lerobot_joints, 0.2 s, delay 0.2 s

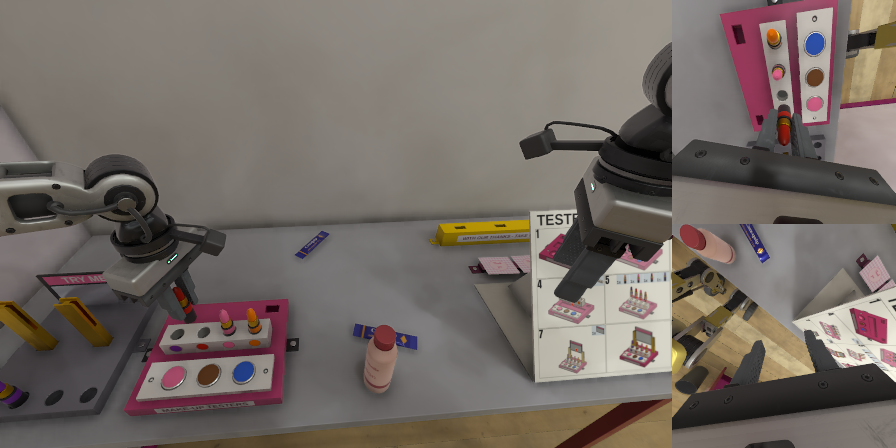R joints 89 77 -66 126 -77 108 -1, 320 -310 252, 0 0 -100, 79 -62 0, 56. L joints 103 47 -109 109 -85 78 127, 423 195 133, 0 0 -100, -92 38 0, 19. Torso joints 406. Base. Camera 127 -11 494, 79 -9 -60, -12 -99 0
{"right_j1.pos": 88.5, "right_j2.pos": 77.3, "right_j3.pos": -65.8, "right_j4.pos": 126.0, "right_j5.pos": -76.5, "right_j6.pos": 108.4, "right_j7.pos": -1.0, "right_grip.pos": 51, "left_j1.pos": 102.5, "left_j2.pos": 47.0, "left_j3.pos": -109.3, "left_j4.pos": 108.6, "left_j5.pos": -85.2, "left_j6.pos": 78.0, "left_j7.pos": 127.0, "left_grip.pos": 17, "t1.pos": 406.1, "forward.pos": 0.0, "left.pos": 0.0, "turn_left.pos": 0.0}

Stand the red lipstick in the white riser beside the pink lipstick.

{"right_j1.pos": 88.5, "right_j2.pos": 77.3, "right_j3.pos": -65.8, "right_j4.pos": 126.0, "right_j5.pos": -76.5, "right_j6.pos": 108.4, "right_j7.pos": -1.0, "right_grip.pos": 51, "left_j1.pos": 98.8, "left_j2.pos": 45.0, "left_j3.pos": -110.4, "left_j4.pos": 107.3, "left_j5.pos": -88.4, "left_j6.pos": 74.6, "left_j7.pos": 128.4, "left_grip.pos": 15, "t1.pos": 406.2, "forward.pos": 0.0, "left.pos": 0.0, "turn_left.pos": 0.0}
